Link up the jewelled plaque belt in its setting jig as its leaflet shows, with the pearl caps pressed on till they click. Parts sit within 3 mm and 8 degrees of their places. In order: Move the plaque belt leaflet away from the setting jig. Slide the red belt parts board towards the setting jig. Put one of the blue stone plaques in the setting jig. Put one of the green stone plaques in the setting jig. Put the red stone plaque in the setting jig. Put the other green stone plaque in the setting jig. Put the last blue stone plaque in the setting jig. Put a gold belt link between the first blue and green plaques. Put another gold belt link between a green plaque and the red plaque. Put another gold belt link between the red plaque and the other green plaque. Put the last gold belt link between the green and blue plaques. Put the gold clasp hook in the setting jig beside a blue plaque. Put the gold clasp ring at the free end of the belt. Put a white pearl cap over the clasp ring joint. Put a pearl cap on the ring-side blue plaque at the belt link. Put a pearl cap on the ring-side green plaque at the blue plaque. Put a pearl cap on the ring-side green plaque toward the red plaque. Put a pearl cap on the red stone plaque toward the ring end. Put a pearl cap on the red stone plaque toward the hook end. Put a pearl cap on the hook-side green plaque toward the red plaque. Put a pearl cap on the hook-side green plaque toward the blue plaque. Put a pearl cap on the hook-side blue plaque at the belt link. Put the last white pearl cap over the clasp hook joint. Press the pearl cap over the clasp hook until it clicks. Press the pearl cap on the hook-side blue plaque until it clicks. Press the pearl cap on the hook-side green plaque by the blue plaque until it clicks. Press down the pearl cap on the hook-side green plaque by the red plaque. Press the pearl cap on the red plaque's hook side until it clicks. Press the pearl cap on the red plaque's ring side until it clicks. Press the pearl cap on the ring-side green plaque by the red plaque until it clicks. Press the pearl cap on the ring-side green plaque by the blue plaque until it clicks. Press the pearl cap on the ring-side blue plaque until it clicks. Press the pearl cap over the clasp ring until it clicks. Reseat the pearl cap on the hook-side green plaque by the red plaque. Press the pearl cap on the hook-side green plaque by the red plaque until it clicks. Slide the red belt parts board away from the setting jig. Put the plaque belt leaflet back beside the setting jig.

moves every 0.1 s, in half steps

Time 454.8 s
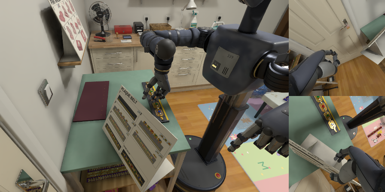C538 R507607378446574461560567543039t515520625i524573626m506574625r490541566l479539560e507568457 L569578303500600500593500537000t533422594i528390621m505460564r490462559l478463555e663562294

R483542487t500503500i500497500m500497500
R483542487t500503500i500498500
R482540485t500501500i500499500
R483538487m500499500
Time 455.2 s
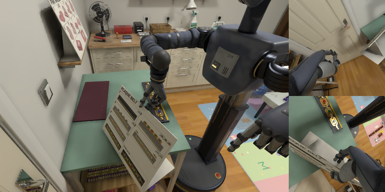C538 R503615375446574461561567543032t515524625i524570626m506571625r490541566l478539559e508572456 L568578303500600500593500537000t533422594i528390621m505460564r490462559l478463555e663562294

R485536489
R488530490
R493518495
Rt500499500
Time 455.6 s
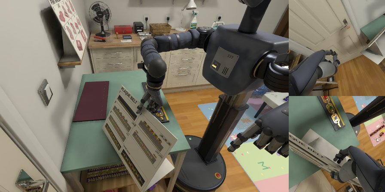C538 R501622373446574461561567543031t515524625i524570626m506570625r490541566l478539559e508575454 L568578303500600500593500537000t533422594i528390621m505460564r490462559l478463555e663562294

R500498500
R500498500
Rt500505500i500495500m500496500
Rt500506500m500495500
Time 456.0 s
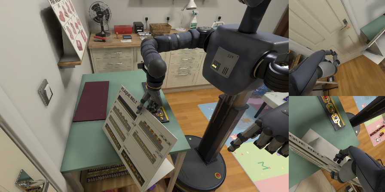C538 R501622373445574461560567543031t515524625i524569626m506570625r490541566l478539559e508575454 L568578303500600500593500537000t533422594i528390621m505460564r490462559l478463555e663562294

Ri500494500m500495500
Rt500505500i500494500m500495500
Rt500505500i500494500m500495500
Ri500494500m500495500
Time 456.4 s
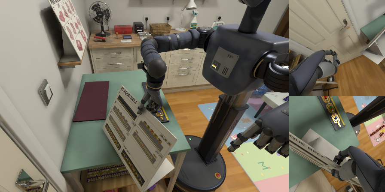C538 R501622373446574461561567543016t515531625i524561626m506563625r490541566l478539559e508575454 L568578303500600500593500537000t533422594i528390621m505460564r490462559l478463555e663562294

Rt500505500i500494500m500495500
Rt500505500i500494500m500495500
Rt500505500i500494500m500495500
Rt500505500i500494500m500495500
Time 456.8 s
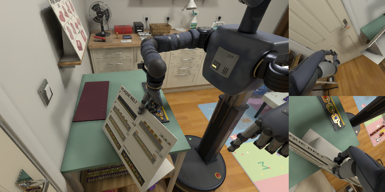C538 R501622372446574461561567543006t515536625i524555626m506557625r490541566l478539559e508575454 L568578303500600500593500537000t533422594i528390622m505460564r490462559l478463555e663562294

R500496500t500505500i500499499m500495500
R498478500t500501500i500498499m500497500
R498460500t501514495i498491497m499495497r500500499
R501448504t503526488i496484494m499489493r500500497l501500497
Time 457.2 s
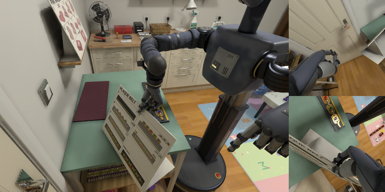C538 R500618373446574461561567543000t515539625i525554626m506554626r490541566l478539559e508573454 L568578302500600500593500537000t533422594i528390622m505460564r490462559l478463555e663562294

R502446508500502500500t504534482i494480491m499484490
R501454512500514500500m499485491r500500497
R500466516500526500500r500500497l501500498e497478503
R499476523500538500500l500500498e498482511
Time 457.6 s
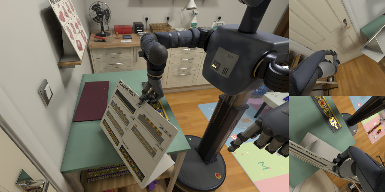C538 R500608375443575466565566537000t515540624i525552626m505553625r490540562l479539556e508569455 L568578303500600500593500537000t533422594i528390622m505460564r490462559l478463555e663562294

R498480529500546502500r500500497l500500498e497474515
R497482533500548502500r500500497l500500498e498462517
R497482533500548502500
R495486534500546500500r500501497l500501498
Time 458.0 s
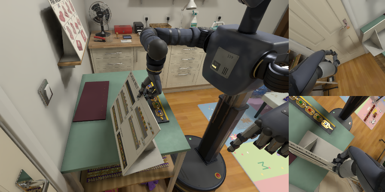C538 R499605382434574488573567514000t515540624i525552626m505553625r491540559l479539553e507563457 L568578303500600500593500537000t533422594i528390622m505460564r490462559l478463555e663563294

R493488534498546500500
R489492533500548500500
R489492533500548502500r499501499l500501499
R487494534500548502500
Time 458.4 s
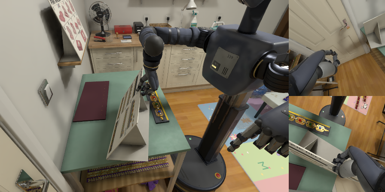C538 R497603390434575511574567487000t515540624i525552626m505553625r490541557l479541552e507562461 L568578303500600500593500537000t533422594i528390621m505460564r490462559l478463555e663563294

R487498534500548502500i493481490r499501499l500501499
R485500534500546500500e498494517
R481498535500546502500
R479498535500548502500
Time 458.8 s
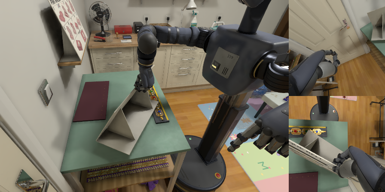C538 R494603398442574533565567463000t515540624i524552626m505553625r490542556l478542551e506562465 L568578303500600500593500537000t533422594i528390622m505460564r490462559l478463555e663563294

R480498537500548500500
R480498537500546500500
R478498538500546502500
R476498540500548502500
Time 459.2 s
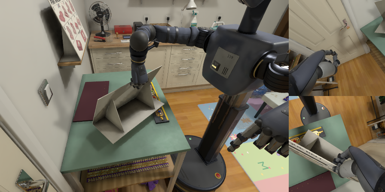C538 R490603407457575551548567443000t515540624i524552626m505553625r490542556l478542551e506562471 L568578303500600500593500537000t533422594i528390621m505460564r490462559l478463555e663563294

R475498543502548502500
R477498544502546500500
R477500546500546500500e502498534
R478498548500548502500e502494536 Le498502498
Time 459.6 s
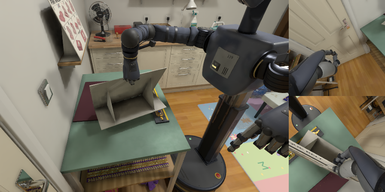C538 R485603417478575563526567430000t515540624i524552626m505553625r490542556l478542551e506563477 L568578303500600500593500537000t533422594i528390621m505460564r490462559l478463555e663563294

R478496550502548502500e502498536
R479498552502546500500e502498538 Le503494503
R479500554500546500500
R475498555500548502500
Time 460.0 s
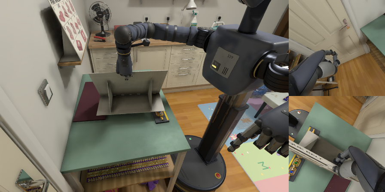C538 R481603428501574567500567426000t515540624i524552626m505553625r490542556l478542551e507563486 L569579303500600500593500537000t533422594i528390621m505460564r490462559l478463555e663563294

R473496553502548502500
R469500556502546500500
R468498558502546500500
R466498561502546500500
